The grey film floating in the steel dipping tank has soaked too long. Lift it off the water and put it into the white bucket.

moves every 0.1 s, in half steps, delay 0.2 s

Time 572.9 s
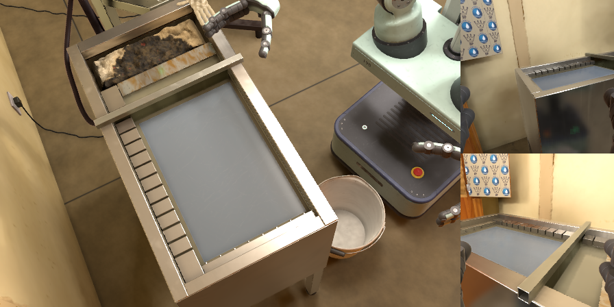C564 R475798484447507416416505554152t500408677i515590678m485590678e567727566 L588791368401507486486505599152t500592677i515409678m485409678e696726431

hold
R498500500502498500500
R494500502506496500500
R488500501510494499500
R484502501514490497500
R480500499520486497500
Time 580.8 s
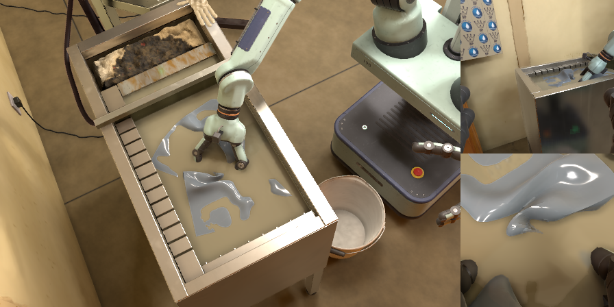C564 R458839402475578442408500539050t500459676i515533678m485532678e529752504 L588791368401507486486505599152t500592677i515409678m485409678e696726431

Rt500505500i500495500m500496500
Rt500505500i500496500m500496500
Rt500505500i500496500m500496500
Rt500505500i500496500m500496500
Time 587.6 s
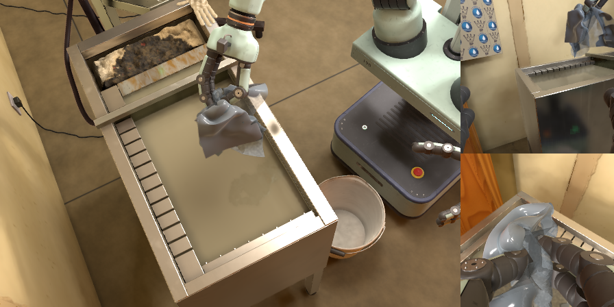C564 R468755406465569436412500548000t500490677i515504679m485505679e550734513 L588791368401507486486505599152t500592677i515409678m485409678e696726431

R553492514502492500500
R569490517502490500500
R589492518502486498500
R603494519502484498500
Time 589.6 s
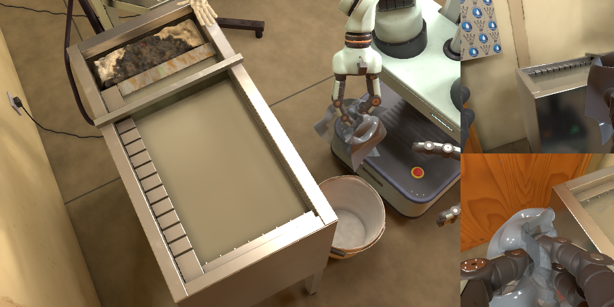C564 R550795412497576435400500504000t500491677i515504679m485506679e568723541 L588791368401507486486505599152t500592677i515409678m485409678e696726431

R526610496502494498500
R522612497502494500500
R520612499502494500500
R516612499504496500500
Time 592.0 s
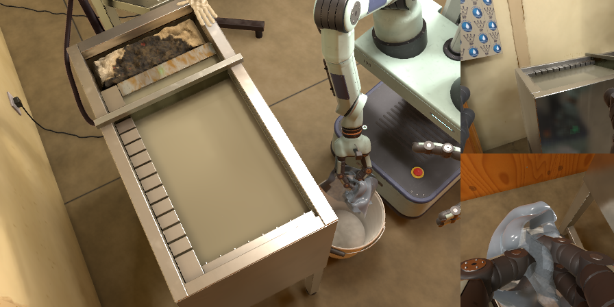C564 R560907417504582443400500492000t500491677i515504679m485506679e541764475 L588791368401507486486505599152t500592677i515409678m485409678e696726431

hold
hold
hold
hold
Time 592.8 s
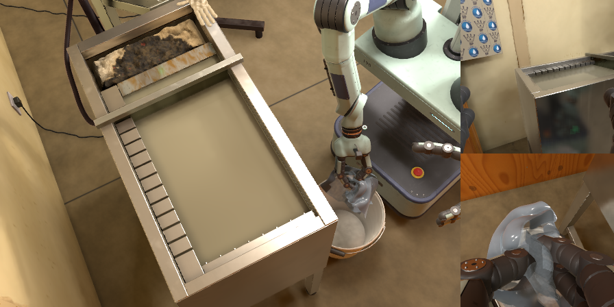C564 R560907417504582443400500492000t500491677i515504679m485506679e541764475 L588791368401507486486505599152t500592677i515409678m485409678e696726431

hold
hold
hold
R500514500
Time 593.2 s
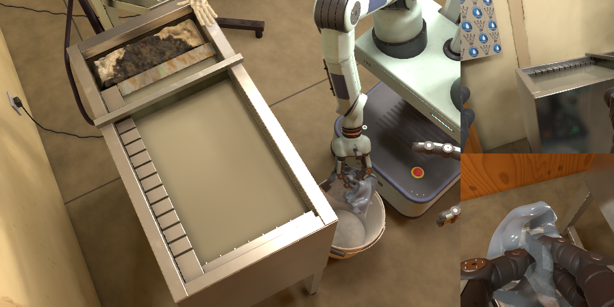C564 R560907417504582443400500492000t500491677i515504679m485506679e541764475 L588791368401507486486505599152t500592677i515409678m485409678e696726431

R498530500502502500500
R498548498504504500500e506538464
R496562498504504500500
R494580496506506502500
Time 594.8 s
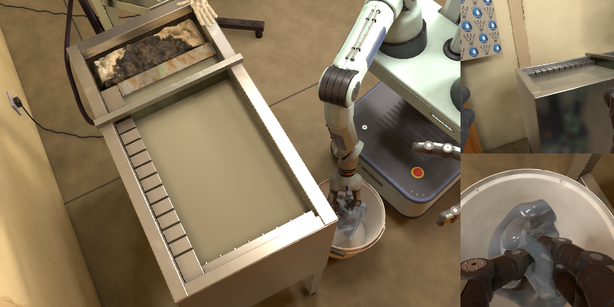C564 R557969415497590456400500506000t500491677i515504679m485506679e545819451 L588791368401507486486505599152t500592677i515409678m485409678e696726431

R500578500506506500500e524572498
R500566500504504498500e520560501
R500554500504504498500e516550503
R500540500
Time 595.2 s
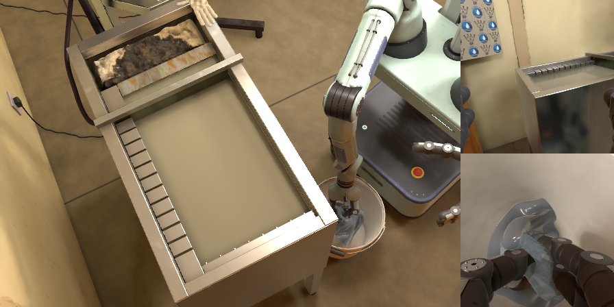C564 R557990415495592462401500512000t500491677i515504679m485505678e551839450 L588791368401507486486505599152t500592677i515409678m485409678e696726431

R500528500502502500500
R500514500
hold
hold
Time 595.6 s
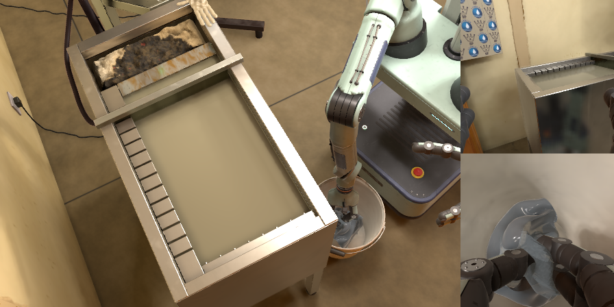C564 R557998415495593463401500513000t500491677i515504679m485505678e553846451 L588791368401507486486505599152t500592677i515409678m485409678e696726431

hold
hold
hold
hold
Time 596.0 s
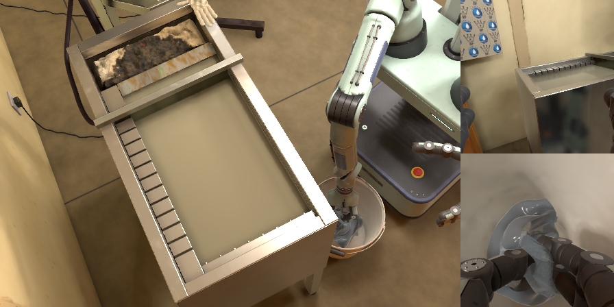C564 R557998415495593463401500513000t500491677i515504679m485505678e553846451 L588791368401507486486505599152t500592677i515409678m485409678e696726431

Rt500522487i500482490m500482490
R500498500t500500496i500505498m500505498
Rt500471501i500529501m500531501
R500498498t500462501i500546500m500538501
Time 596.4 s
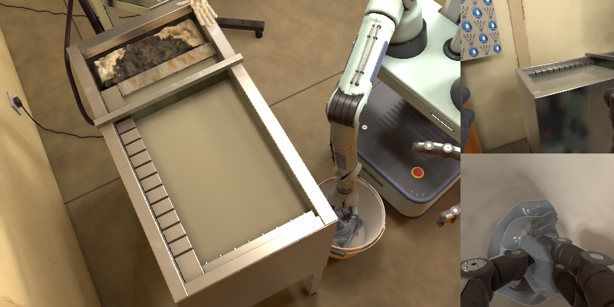C564 R557998415495593463401500513000t500491677i515504679m485505678e553846451 L588791368401507486486505599152t500592677i515409678m485409678e696726431

R500498500t500465502i500541500m500533501
R500496500t500479499i500524498m500523499
R500496500i500509499
hold
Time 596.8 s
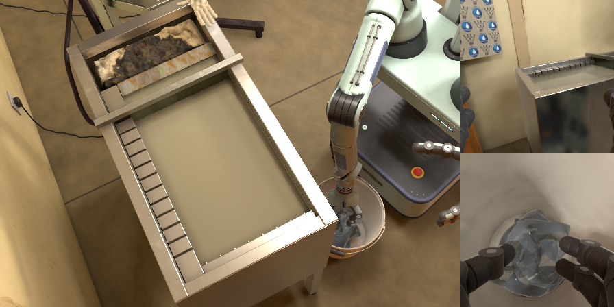C564 R557998415495593463401500513060t500458677i515542679m485538679e553845451 L588791368401507486486505599152t500592677i515409678m485409678e696726431

R500498500
R500496500m500501500
R500484500498498502500
R500470500
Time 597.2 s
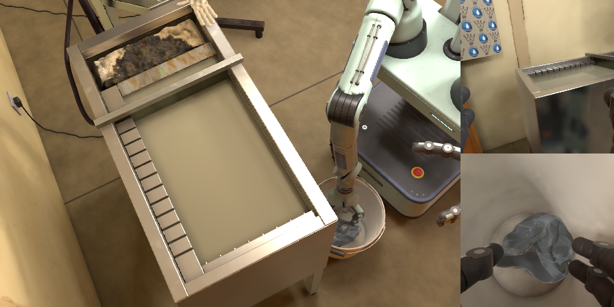C564 R557997415495593463401500513080t500448676i515551678m485550678e553845451 L588791368401507486486505599152t500592677i515409678m485409678e696726431

R500452502498496500500
R500438500496496500500
R500420502494494500500
R502406500492494499500
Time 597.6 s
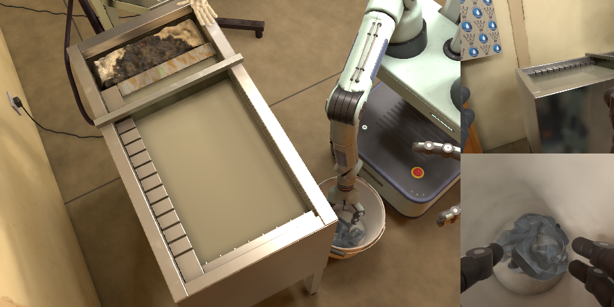C564 R557989415495592462401499511080t500448676i515551678m485550678e550836450 L588791368401507486486505599152t500592677i515409678m485409678e696726431

R502400500492494499500e482408503
R502400502494494502500
R502398502494492502500
R502398502492492499500
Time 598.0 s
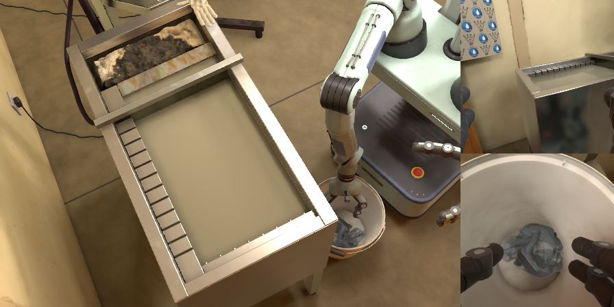C564 R557972415496590457400500508080t500448676i515551678m485550678e546822451 L588791368401507486486505599152t500592677i515409678m485409678e696726431

R500398502492492499500
R502402502492494499500e490412525
R504412500494494500500
R504428502496494500500
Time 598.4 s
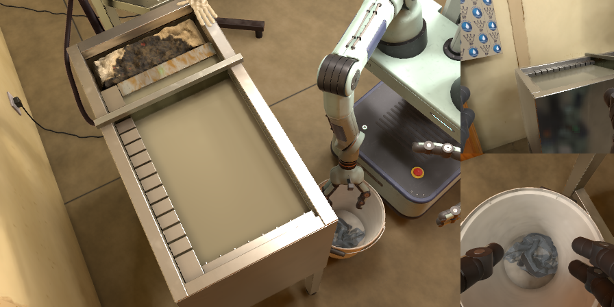C564 R558948416498588452400499502080t500448676i515551678m485550678e543798455 L588791368401507486486505599152t500592677i515409678m485409678e696726431

R502446502496496500500
R502462500
R500480500
hold
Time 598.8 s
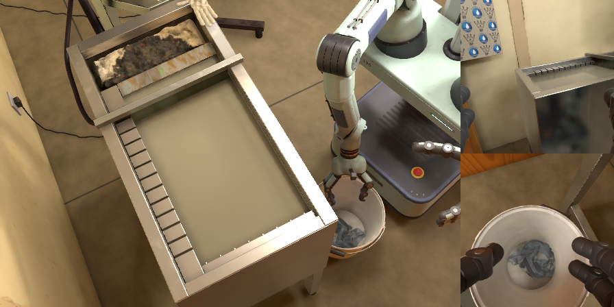C564 R558934416500586449400499499080t500448676i515551678m485550678e543787460 L588791368401507486486505599152t500592677i515409678m485409678e696726431

hold
hold
hold
hold
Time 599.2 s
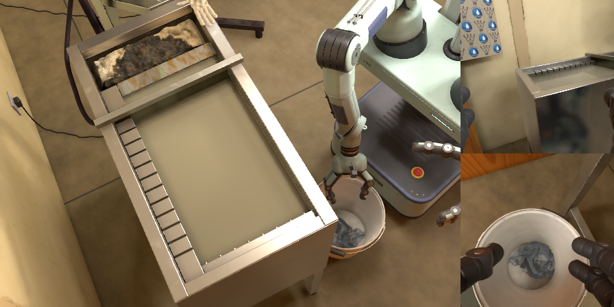C564 R558933416500586449400499499080t500448676i515551678m485550678e543786460 L588791368401507486486505599152t500592677i515409678m485409678e696726431

hold
hold
hold
hold
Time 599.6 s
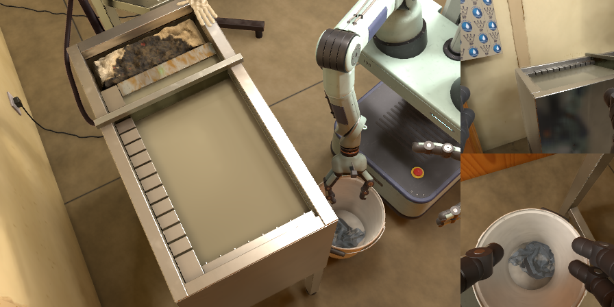C564 R558933416500586449400499499080t500448676i515551678m485550678e542786460 L588791368401507486486505599152t500592677i515409678m485409678e696726431

hold
hold
hold
hold
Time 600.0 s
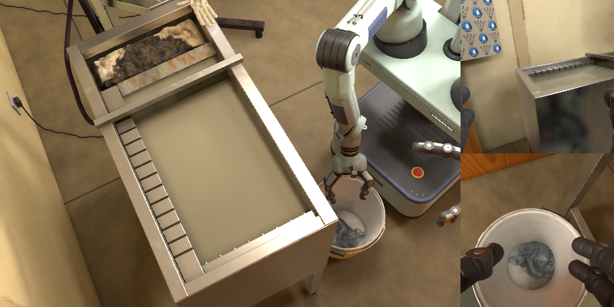C564 R558933416500586449400499499080t500448676i515551678m485550678e543786460 L588791368401507486486505599152t500592677i515409678m485409678e696726431

hold
hold
hold
hold
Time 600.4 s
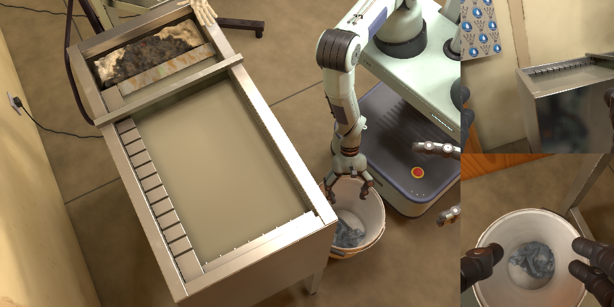C564 R558933416500586449400499499080t500448676i515551678m485550678e543786460 L588791368401507486486505599152t500592677i515409678m485409678e696726431

done
